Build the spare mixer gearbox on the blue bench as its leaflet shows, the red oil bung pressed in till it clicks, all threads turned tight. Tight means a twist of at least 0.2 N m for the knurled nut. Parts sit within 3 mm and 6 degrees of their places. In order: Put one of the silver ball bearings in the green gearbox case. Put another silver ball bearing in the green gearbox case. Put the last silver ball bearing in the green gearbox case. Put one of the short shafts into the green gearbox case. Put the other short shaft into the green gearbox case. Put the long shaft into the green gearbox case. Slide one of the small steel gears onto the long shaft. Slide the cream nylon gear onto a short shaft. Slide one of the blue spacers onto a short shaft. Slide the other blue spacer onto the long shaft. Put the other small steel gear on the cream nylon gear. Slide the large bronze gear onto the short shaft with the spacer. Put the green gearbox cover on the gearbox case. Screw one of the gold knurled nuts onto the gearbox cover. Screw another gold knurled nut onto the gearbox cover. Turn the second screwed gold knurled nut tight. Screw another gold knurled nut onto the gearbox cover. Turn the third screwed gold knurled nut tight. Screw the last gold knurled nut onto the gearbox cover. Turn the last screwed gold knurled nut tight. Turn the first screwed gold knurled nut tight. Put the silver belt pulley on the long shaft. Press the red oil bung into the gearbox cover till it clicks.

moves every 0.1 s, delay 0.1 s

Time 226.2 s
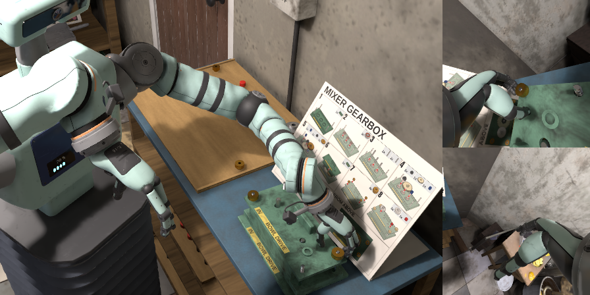C540 R473635373499600500580500440081t513490603i518589604m503590605e391609349 L564729429499600500407499538041t513486604i519428606m505436605e519692510

L493496490i500507500
L493498491
L491499492i500505499
L489499493m501505499
L487499496i500501500m501507499
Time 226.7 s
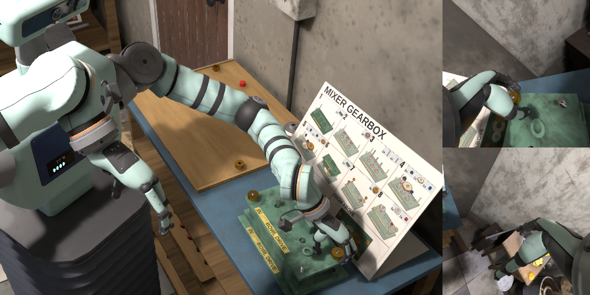C540 R472635373500600500580500440081t513490603i518589604m503590605e391609349 L561729424500600500407500538041t513486604i520435605m505430606e519692505

L486498501m501508498
L488498507m500509498
L491499511m499509498
L497499513m498508499
L501499514
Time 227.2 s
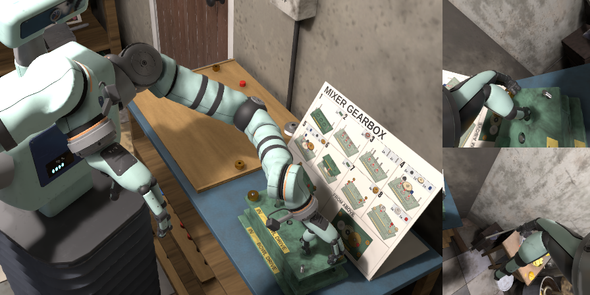C540 R472635372500600500580500440081t513490603i518589604m503590605e390609349 L555729425500600500408500538037t513486604i520435605m507437604e518694507

L504500515
L506501514m498499501
L507501513m499497501
L509501512m499496501
L512501509i500494500m500496501
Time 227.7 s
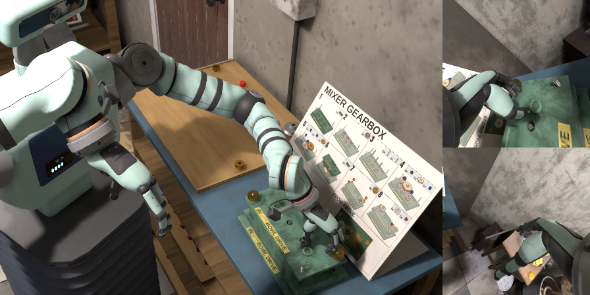C540 R472635373500600500580500440081t513490603i518589604m503590605e391609349 L557728431500600500408500538033t513486604i520441605m505440604e518693513

L513501505i500492501m500496501
L513501500i500488501
L512501494i501486502m501499500
L508501489i502484502
L503500487i502487501
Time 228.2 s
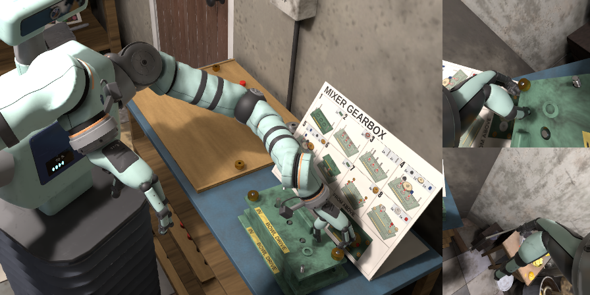C540 R472635373500600500580500441081t513490603i518589604m503590605e391609349 L563729433500600500407500537037t513486604i518437605m505436605e518692513

L498498486i502492500
L495497489i501501500
L495497495i500506500
Li500507500
Li500505499
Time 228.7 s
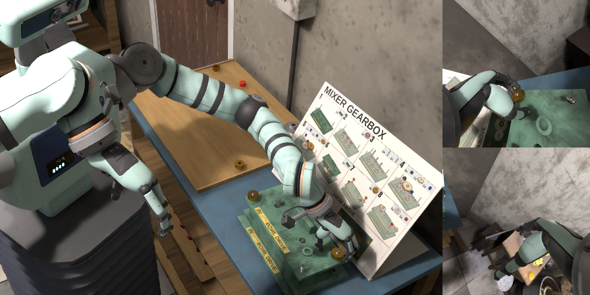C540 R472635373500600500580500440081t513490603i518589604m503590605e390609349 L563729427500600500407500538041t513486604i520431606m505433606e519692507

hold
L498498499i499503500m500504499
L496498495i499503500m500504499
L494499492i499504500m500504499
L492499492i500502500m500505499
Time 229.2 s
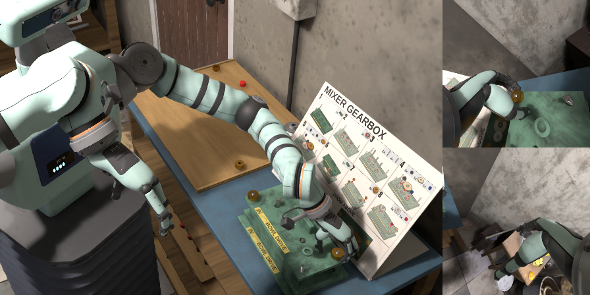C540 R472635373500600500580500440081t513490603i518589604m503590605e391609349 L562729425500600500407500538040t513486604i520435605m505433606e518693506

L489498493i500499500
L487498497i500499500m500507499
L487499501m500508498
L488499506m500509498
L491499510m499509498
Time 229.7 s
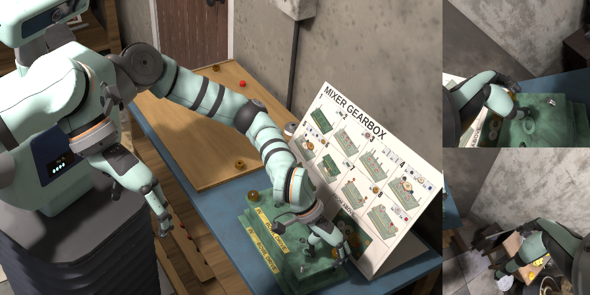C540 R472635372500600500580500440081t513490603i518589604m503590605e390609349 L557729423500600500408500538039t513486604i520436605m506433605e518694505

L496498513m499507499
L500499514
L503501514
L505502513m499497501
L507503512m499494502
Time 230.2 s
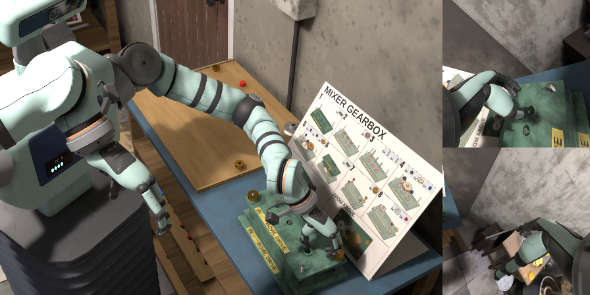C540 R472635373500600500580500440081t513490603i518589604m503590605e391609349 L555728429501600499408501538034t513486604i520436605m506444603e517694510

L508503512i500499500m499493502
L510503511i500495500m499492502
L512502508i500492501m499494502
L513502503i500489502m500498501
L513502499i501487502m501500500
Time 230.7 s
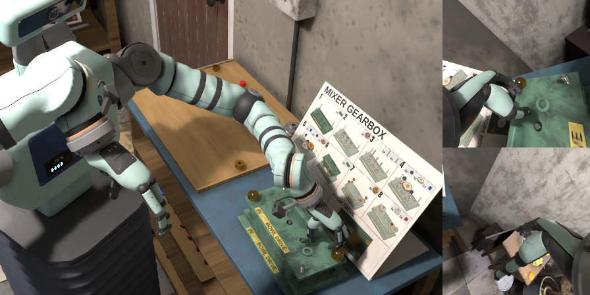C540 R472635373500600500580500441081t513490603i518589604m503590605e391609349 L560729433500600500408501538034t513486604i519444604m504434606e517693514

L512501499i502484502
L510500500i502485501
L508498494i501494500
L505497485i500503500
L500498483i500506500
